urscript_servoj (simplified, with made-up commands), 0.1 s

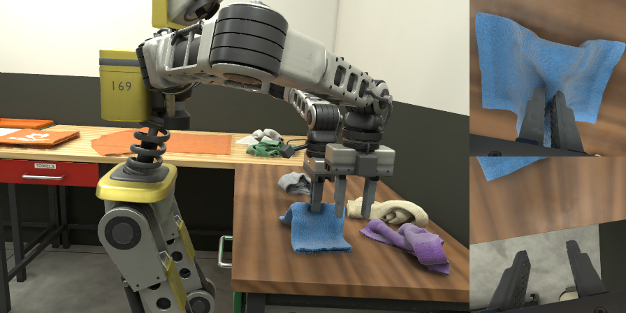R joints 104 64 -115 109 92 -76 -48, 413 -303 938, 0 0 -100, 100 3 0, 40. L joints 83 -8 -101 75 85 -78 -94, 389 -116 878, 0 0 -100, -3 100 0, 8. Torso joints 433. Base. Camera 173 -966 1184, 2 97 -22, 100 -1 5
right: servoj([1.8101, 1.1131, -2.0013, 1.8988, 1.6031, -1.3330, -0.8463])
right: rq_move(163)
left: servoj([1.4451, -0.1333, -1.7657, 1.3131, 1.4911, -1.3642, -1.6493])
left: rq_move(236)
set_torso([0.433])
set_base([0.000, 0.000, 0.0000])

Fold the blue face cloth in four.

left: servoj([1.5206, -0.1103, -1.7331, 1.3608, 1.5534, -1.4053, -1.6389])
left: rq_move(245)
set_base([0.000, 0.000, 0.0001])
